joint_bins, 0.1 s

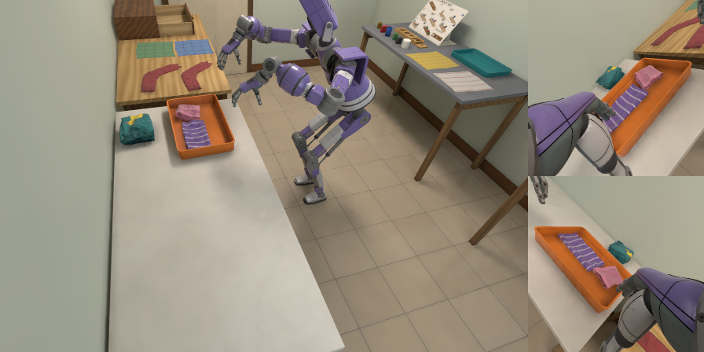R joints 106 46 -51 106 66 -87 30, 572 -165 222, 0 1 -100, 94 34 0, 96, tips 15 -12 123, 22 106 124, 4 106 125, -13 107 122. L joints 120 57 -70 105 74 -76 32, 575 215 222, 0 0 -100, -96 27 0, 96, tips 15 12 123, 21 -106 124, 4 -107 125, -12 -107 122. Torso joints 343. Base. Camera 906 1455 1034, -23 -66 -71, -96 28 5

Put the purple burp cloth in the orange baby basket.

done
